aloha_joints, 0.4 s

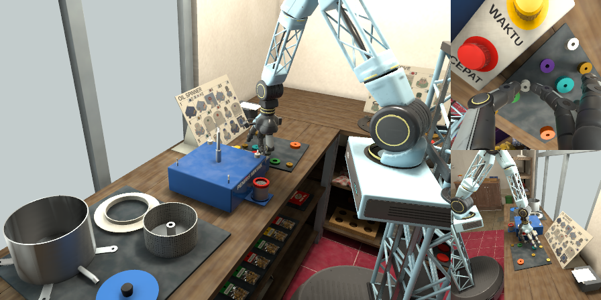R joints 31 34 -9 126 13 18 13, 469 -324 54, 2 -3 -100, 45 -89 4, 17, tips 0 -22 175, 30 112 167, 0 18 177, -30 112 167. Torso joints 476. Base. Camera 375 1023 755, 17 -87 -46, -98 -20 1
[0.534, 0.590, -0.150, 2.204, 0.223, 0.321, 0.233, 0.11, 0.000, -0.022, 0.175, 0.030, 0.112, 0.167, 0.000, 0.018, 0.177, -0.030, 0.112, 0.167, 0.476, 0.000, 0.000, 0.000]

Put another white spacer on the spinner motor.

[0.371, 0.486, -0.231, 2.117, 0.181, 0.521, 0.370, 0.01, 0.000, -0.016, 0.173, 0.030, 0.104, 0.172, 0.000, 0.008, 0.174, -0.030, 0.100, 0.174, 0.476, 0.000, 0.000, 0.000]
